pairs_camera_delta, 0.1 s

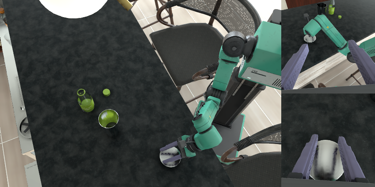R 101 264 993, -69 45 57, -17 -87 47, 40. L 501 68 735, -87 3 49, 14 -94 31, 80. Camera 2070, -2 -48 -88

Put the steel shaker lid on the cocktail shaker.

R: position x=-31 y=+13 z=+12 rotation rx=-0.4 ry=+0.3 rz=-0.1 | L: position x=-1 y=+0 z=+0 rotation rx=-0.1 ry=+0.1 rz=+0.0
